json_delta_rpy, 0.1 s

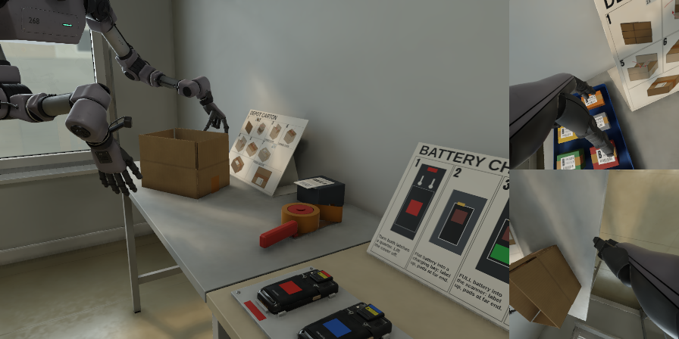R 442 -109 191, -36 92 -14, 13 -10 -99, 30, tips 56 104 74, 30 143 97, 5 154 102, -20 144 97, -44 122 85. L 375 544 157, -2 -34 -94, -55 -78 30, 96, tips 15 9 124, 26 -103 125, 5 -105 125, -11 -40 67, -27 -37 60. Base. Camera 1167 -918 434, -36 89 -26, 93 38 1

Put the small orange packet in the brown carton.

{"left": {"position": {"x": 7.5, "y": 16.3, "z": -10.7}, "rotation": {"roll": 2.8, "pitch": -0.2, "yaw": -2.3}, "grip": 0.83, "thumb": {"thumb_x": 0.6, "thumb_y": -3.7, "thumb_z": -0.9}, "index": {"index_x": -0.2, "index_y": 3.9, "index_z": -0.5}, "middle": {"middle_x": 0.0, "middle_y": 3.4, "middle_z": 0.1}}}
